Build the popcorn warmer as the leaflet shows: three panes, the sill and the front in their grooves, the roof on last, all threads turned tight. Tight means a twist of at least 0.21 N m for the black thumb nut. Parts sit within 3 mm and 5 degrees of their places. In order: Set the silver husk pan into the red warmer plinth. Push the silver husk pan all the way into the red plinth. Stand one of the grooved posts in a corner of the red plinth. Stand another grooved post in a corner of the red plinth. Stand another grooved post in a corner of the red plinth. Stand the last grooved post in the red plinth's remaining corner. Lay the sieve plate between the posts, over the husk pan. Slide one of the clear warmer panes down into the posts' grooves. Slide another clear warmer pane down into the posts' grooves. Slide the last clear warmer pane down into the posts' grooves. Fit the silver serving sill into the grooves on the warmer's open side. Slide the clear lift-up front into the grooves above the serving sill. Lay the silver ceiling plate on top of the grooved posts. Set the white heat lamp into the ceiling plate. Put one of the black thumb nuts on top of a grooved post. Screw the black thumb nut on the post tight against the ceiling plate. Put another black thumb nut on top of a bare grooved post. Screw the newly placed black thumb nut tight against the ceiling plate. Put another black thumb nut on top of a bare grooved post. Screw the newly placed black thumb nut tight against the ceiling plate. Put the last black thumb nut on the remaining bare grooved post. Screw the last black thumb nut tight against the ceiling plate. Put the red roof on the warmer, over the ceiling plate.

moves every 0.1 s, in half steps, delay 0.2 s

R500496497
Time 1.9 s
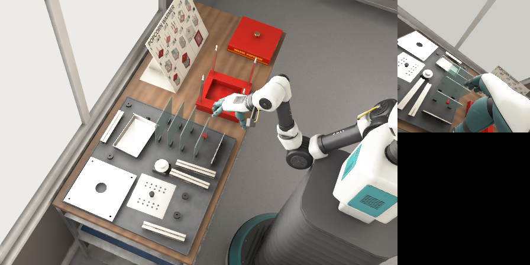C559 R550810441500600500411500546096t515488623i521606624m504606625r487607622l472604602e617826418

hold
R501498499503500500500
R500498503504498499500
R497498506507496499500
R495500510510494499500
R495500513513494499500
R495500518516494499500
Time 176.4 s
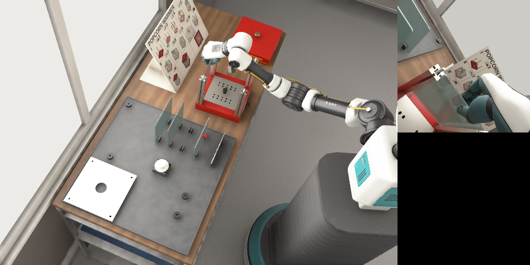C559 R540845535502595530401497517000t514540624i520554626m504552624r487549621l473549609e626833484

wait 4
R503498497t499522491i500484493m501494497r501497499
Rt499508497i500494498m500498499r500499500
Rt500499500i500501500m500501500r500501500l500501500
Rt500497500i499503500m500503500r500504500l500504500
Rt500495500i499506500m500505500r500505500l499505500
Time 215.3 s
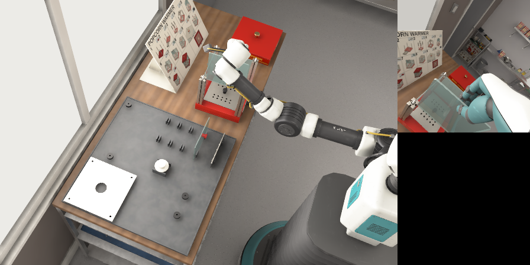C559 R553803505502599515519485597000t515540624i522554626m504553625r487549621l472550609e603803436

R487502457527500491500
R490504466521500494500
R495502477514500495500
R499498487509500497500
hold
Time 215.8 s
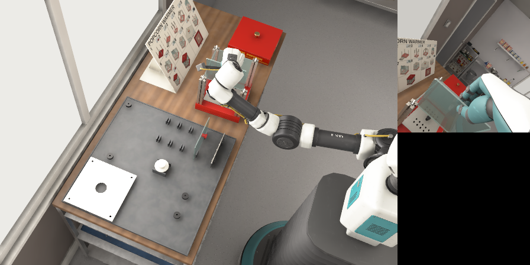C559 R550803497509593534517465592000t515540624i522554626m504552625r487549621l472550609e602810427

hold
hold
R502496496500498500500
R502496496501496501500
hold
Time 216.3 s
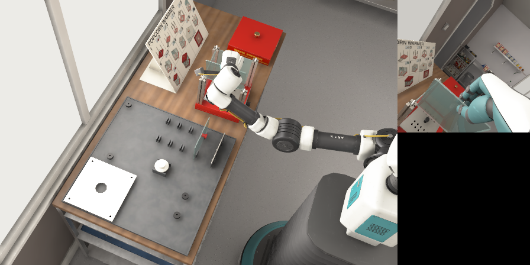C559 R550804496510593537516462591000t515540624i522554626m504552625r487549621l472550609e602811427

R500496494501498501500
R500496494501498501500
R502496496
hold
hold
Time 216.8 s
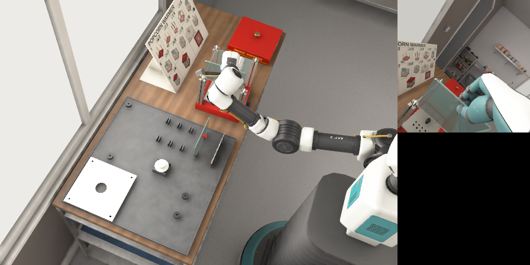C559 R550804496508592537515462591000t515540624i522554626m504552625r487549621l472550609e602813426

hold
hold
R502496496501500501500
Rt498529486i497476488m500497498r502493496
R502496496500498503500
R502498496
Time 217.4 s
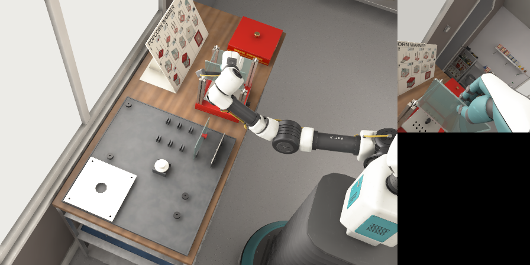C559 R550804496507592538515462591000t515540624i522554626m504552625r487549621l472550609e603813426

R503502497
R503502497r501494497
R502502496
R500500494
R500498492
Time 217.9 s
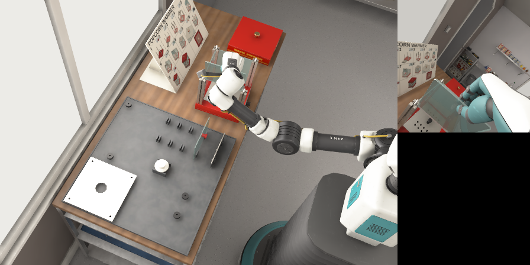C559 R550805496506593537514462591000t515540624i521554626m504552625r488549621l472550609e603815426

R500498492
hold
R504496502496500501500
R507494513489500505500
R512492527481500507500
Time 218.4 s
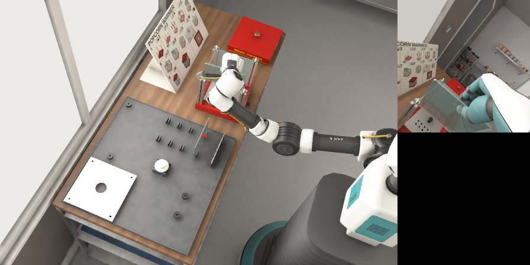C559 R550805495506593537514462591000t515540624i521554626m504552625r488549621l472550609e603815426

R517494536476500509500
R520500544471500510500
R521506546471500510500
R515508530481500507500
R508508509491500503500r500495497
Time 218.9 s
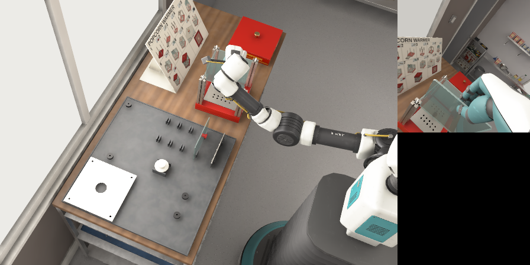C559 R552804503499598518517482597000t515540624i521554626m504552624r488549621l472550609e604807437

hold
R503508494
hold
R503506497
R503500497
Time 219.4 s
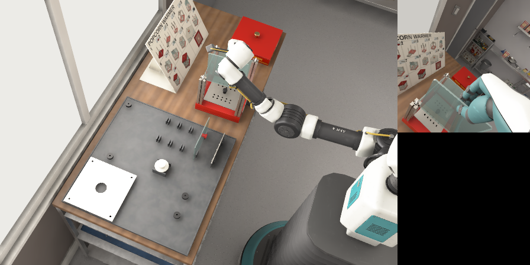C559 R553804506496599512517488598000t515540624i521554626m504552624r487549620l472550609e605806438

R503494494
R503486492503500497500
R498484483510500496500
R491488470519500493500
R487498457526500492500
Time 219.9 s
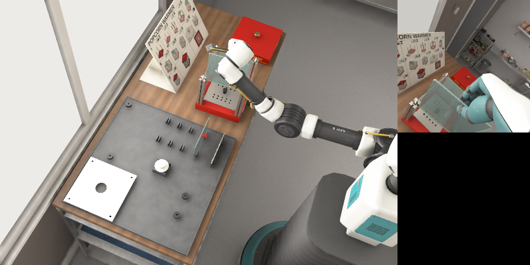C559 R554803505498599513517487598000t514540624i521554626m504553625r487549621l472550609e604805437

R486502453527500491500
R486502459526500492500
R491500470520500492500
R496500481514500495500
R499498490
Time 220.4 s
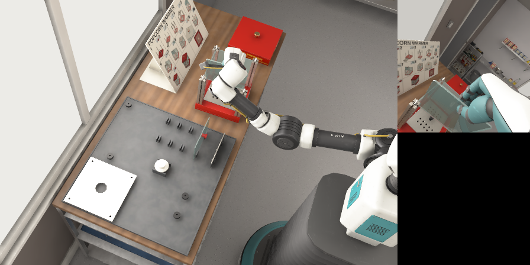C559 R550803497505594534515466593000t514540624i521553626m504553625r487549621l472550609e603813427

hold
R502496496
hold
hold
R502496496501502501500
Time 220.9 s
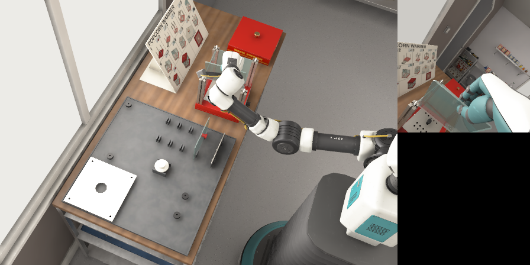C559 R550804495506592538514462591000t514540624i521553626m504553625r487550621l472550609e603814426

R502498493501504504500
R500498492501504504500
R499498493501504501500
R500496494
hold
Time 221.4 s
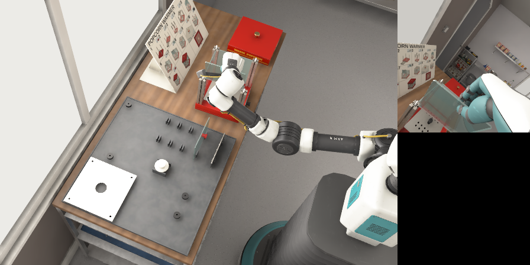C559 R549804495505592538518461591000t514540624i521553626m504553625r487550621l472550609e603814425

hold
hold
R502496496501500501500
hold
hold
R503494497500498503500
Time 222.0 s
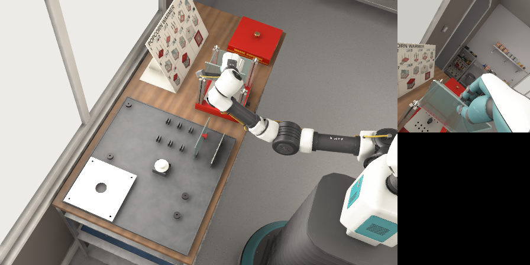C559 R549804494505592539518461590000t514540624i521553626m504553625r487550621l472550609e603814425

R503496497
R503500497
R502504496
hold
R500500494
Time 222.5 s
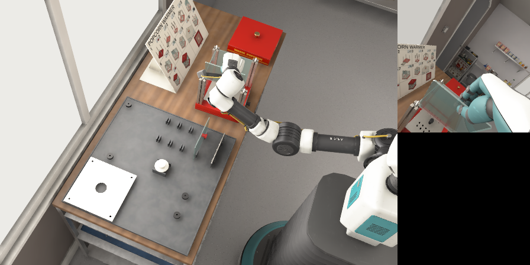C559 R550805495504592538518462591000t514540624i521553626m504553625r487550621l472550609e603815425

R500498492i498475487m501498499
R499498490
hold
R503496503494500503500
R508494514487500504500
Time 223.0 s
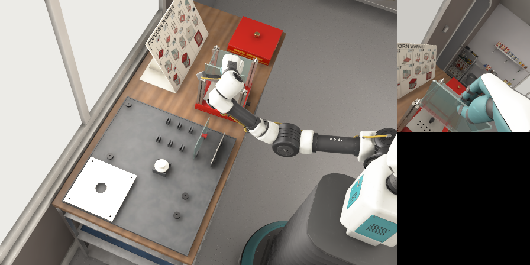C559 R549806494504592539518461591000t514540624i520553626m505553625r487549621l472550609e603816424

R515490530480500508500
R519490540474500511500
R521494549470500512500
R521498549467500512500
R516496532479500509500
